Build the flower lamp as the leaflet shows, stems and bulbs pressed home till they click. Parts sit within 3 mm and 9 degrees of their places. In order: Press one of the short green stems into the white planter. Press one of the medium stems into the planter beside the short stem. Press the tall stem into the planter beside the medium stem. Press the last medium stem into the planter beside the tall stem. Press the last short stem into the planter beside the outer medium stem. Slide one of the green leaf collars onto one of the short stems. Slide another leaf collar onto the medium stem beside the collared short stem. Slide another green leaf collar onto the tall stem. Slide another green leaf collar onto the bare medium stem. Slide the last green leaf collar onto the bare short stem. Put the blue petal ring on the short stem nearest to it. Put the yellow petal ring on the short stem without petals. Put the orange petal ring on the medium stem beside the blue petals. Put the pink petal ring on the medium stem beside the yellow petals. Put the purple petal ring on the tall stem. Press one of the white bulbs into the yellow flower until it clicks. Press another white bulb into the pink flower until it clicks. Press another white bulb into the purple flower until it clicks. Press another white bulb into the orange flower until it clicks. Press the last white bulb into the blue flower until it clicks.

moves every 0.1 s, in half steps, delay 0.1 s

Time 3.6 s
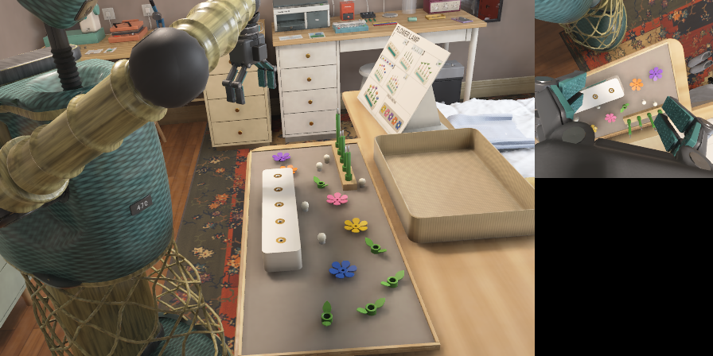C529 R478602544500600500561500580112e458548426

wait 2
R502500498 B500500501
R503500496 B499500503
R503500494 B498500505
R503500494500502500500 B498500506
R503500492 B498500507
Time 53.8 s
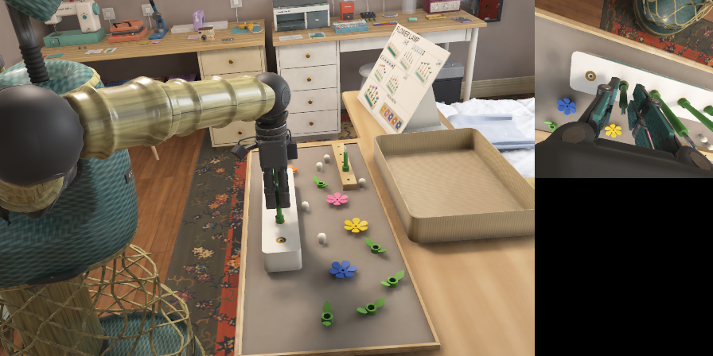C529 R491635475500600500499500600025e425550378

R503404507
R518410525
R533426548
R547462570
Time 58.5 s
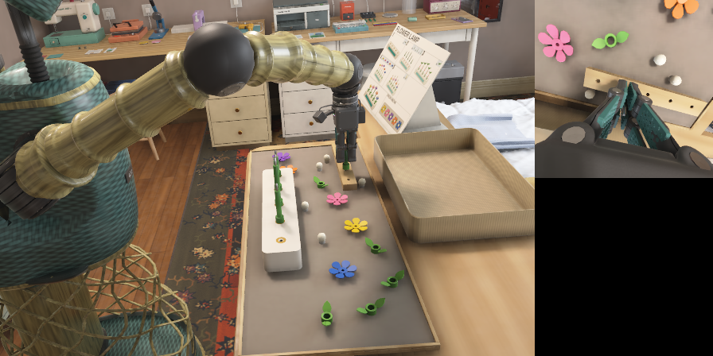C529 R537647542500600500499500600004e474552447

R488420476e469460477
R473426451
R461442429
R455460414
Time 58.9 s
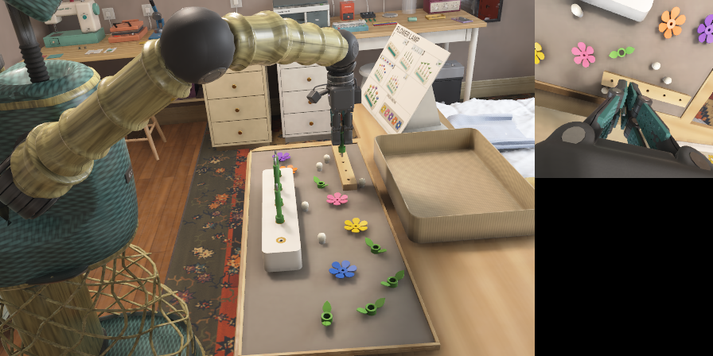C529 R532632534501600500499500600004e467544441

R452478409
R450488409e449486415
R450488407e445488416
R448488407e443496416
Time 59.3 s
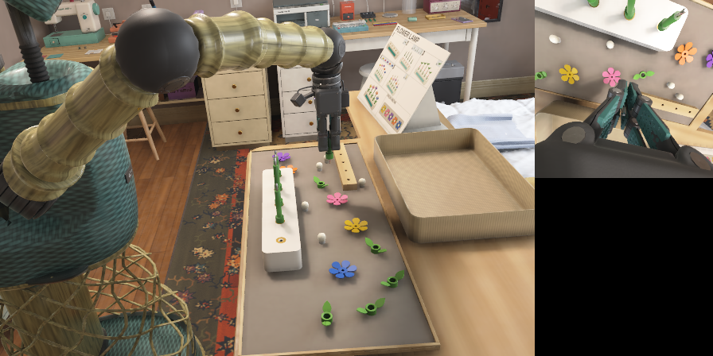C529 R522627515501600501499499600004e456540421

R448490407e441502414
R450488407e439506415
R450488407e434510417
R448490407
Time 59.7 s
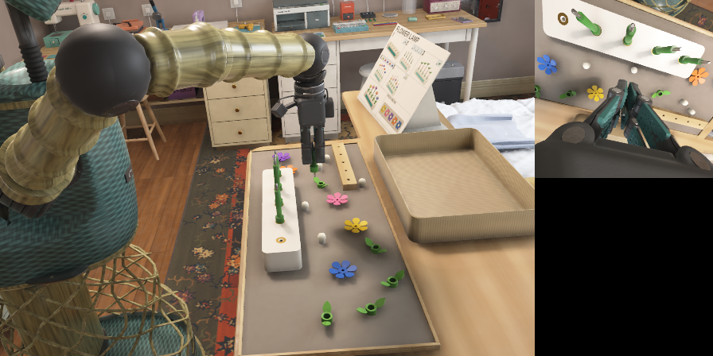C529 R511624494501600501498499600004e443540402

R448488407
R450490407
R450494409
R453508415
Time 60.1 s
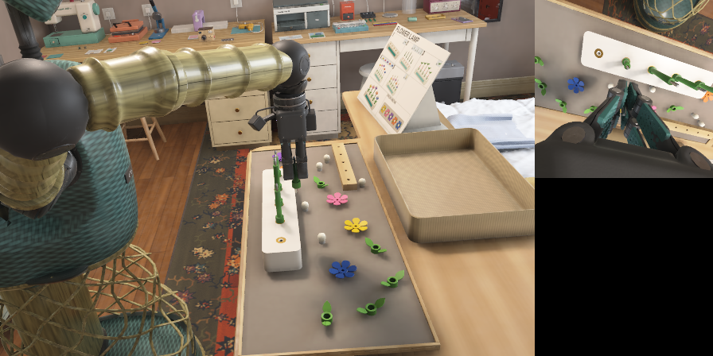C529 R500622474501600501499499600004e427545383

R459522425
R471540443
R482548463
R489548482
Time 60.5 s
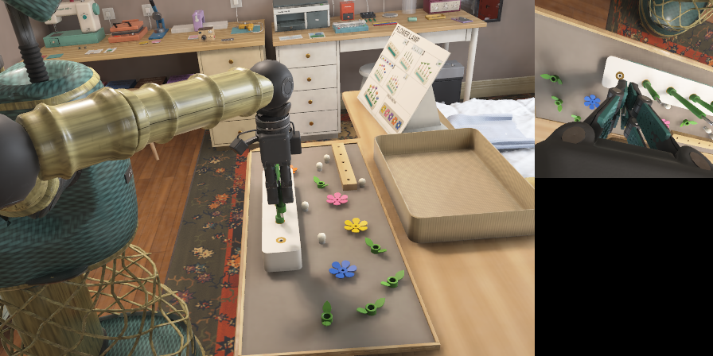C529 R493628459500600501499499600004e415554370

R495538493
R498526498
R498516500
R498508502
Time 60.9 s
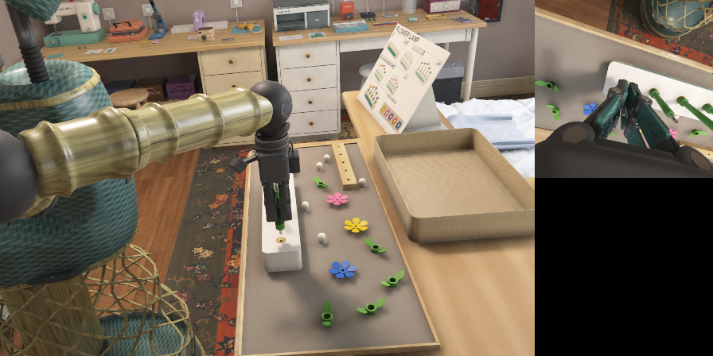C529 R492635457500600500499500600004e415558367

R500502502
hold
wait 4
R500506500
R498514500
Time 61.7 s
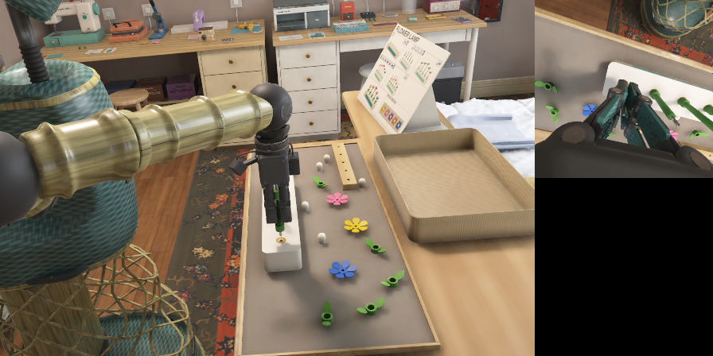C529 R492636457500600500499500600004e415558367

R498520500
R500520502
R502522502
R500522502
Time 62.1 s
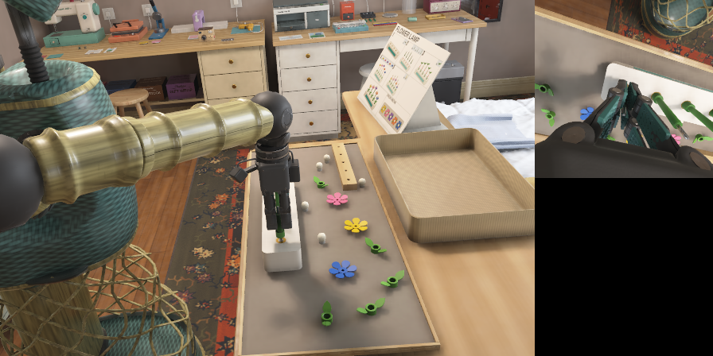C529 R491640457500600500499500600004e416559367

R500524500
R500522500
R500520502
R500518502
